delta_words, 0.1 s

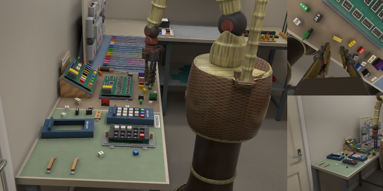R 64 714 1651, 0 100 -1, -63 1 78, 27. Base. Camera 797, 2 44 90, 100 -5 0

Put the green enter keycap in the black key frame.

R right 8 down 1 away 32 tipaway 1 cw 10 B500500500
